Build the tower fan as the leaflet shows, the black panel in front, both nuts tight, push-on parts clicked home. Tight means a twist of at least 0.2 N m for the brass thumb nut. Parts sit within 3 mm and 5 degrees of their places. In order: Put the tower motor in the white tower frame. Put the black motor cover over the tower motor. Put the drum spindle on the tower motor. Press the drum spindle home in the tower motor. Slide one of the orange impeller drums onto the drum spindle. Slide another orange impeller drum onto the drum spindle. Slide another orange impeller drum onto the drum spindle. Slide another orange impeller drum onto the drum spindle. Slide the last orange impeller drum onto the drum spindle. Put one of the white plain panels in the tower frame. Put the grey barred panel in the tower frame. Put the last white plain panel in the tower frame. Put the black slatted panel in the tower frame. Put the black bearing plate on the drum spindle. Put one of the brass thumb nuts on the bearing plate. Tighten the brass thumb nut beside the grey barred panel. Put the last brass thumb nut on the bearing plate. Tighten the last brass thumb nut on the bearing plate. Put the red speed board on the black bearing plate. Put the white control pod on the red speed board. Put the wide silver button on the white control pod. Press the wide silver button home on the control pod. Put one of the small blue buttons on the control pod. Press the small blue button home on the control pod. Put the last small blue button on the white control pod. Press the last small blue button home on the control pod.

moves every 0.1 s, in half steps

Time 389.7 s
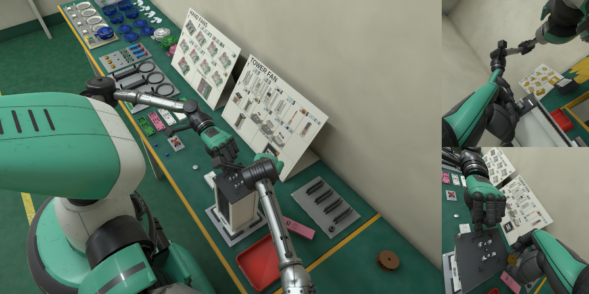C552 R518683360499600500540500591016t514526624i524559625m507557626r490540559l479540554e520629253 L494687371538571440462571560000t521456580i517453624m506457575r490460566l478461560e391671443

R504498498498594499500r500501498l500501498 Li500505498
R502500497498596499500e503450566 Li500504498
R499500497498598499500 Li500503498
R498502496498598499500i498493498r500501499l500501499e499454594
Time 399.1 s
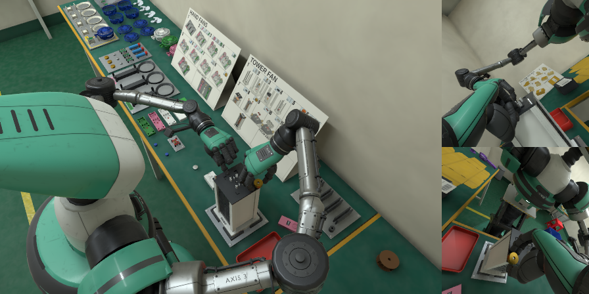C552 R518684359500600501405500469028t515526624i523568625m506568625r490540566l479539559e528639289 L494687371538571440462571560000t521456580i517449625m506457575r490460566l478461560e391671443

Li499501499
R500500500t500505500i500495500m500495500
R499500502497508501500
R501498503497520501500t500505500i500495500m500495500
R502498501497532501500t500500499i500495500m500495500e501494477
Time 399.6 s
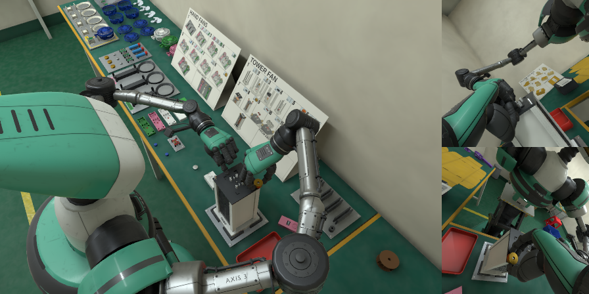C552 R517684360500600500403500476021t515528625i524564626m506563625r490540566l479539559e528639289 L494687371538571440462571560000t521456580i517449625m506457575r490460566l478461560e391671443

R500498500500552500500i500499500m500495500
R500498500500574500500m500498500
R500498500502590501500t501508499i500497499m500500499e498496418
R500498500502596501500t502514497i499494498m500497498r500500497l500500498
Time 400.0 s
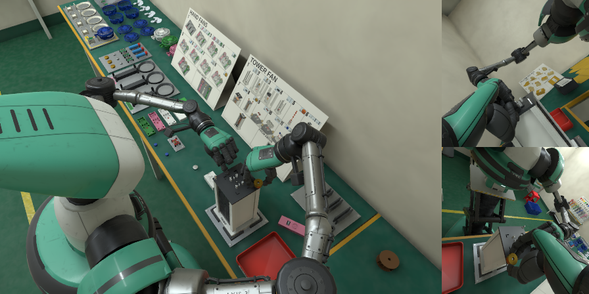C552 R517684360500600499404501526019t514527624i524562625m506560625r490540566l479539559e528638276 L494687371538571440462571560000t521456580i517449625m506457575r490460566l478461560e391671443

R497498501502596501500t503517496i499493498m499495498
R497496501502596501500m499495498r500500497l501500497e483488420 Li499501499
R496496502502596501500t504516496r500500497
R496496502502596501500r500500497l501501498
